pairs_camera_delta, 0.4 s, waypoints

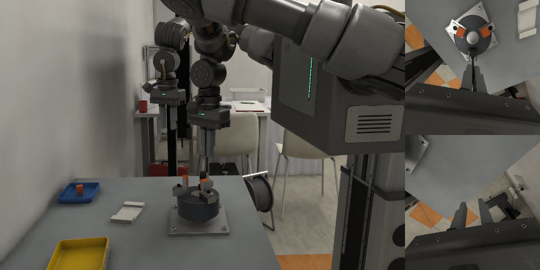R -113 -32 1158, 0 97 25, -89 -11 44, 26. L 15 45 939, 0 97 25, -76 -16 63, 4. Base. Camera 457, 0 -97 -25

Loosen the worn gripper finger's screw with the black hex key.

R: position x=+0 y=+0 z=+0 | L: position x=+1 y=+2 z=-3 rotation rx=-0.1 ry=+44.2 rz=+11.2 grip=-4 | base forward=+0 left=+0 turn_left=+0.0
